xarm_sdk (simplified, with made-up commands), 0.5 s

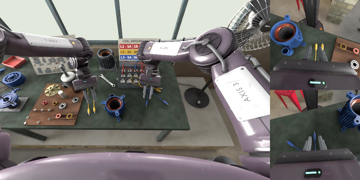R 469 -54 48, -59 9 -80, 14 99 1, 23. L 421 245 67, -60 -21 -77, -31 95 -2, 24. Base. Head 2 55. Camera 130 5 589, 57 2 -82, 4 -100 0
right.set_servo_cartesian([469.2, -53.9, 48.4, 179.6, -36.7, 172.2])
right.set_gripper_position(180)
left.set_servo_cartesian([421.1, 245.0, 67.3, -178.7, -39.5, -163.0])
left.set_gripper_position(182)
base.move(0.0, 0.0, 0.0)
head.move(2.1, 54.6)

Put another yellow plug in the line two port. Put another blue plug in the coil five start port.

right.set_servo_cartesian([468.2, -54.0, 45.7, 179.8, -36.6, 172.1])
left.set_servo_cartesian([414.6, 250.2, 43.9, -179.5, -39.9, -162.1])
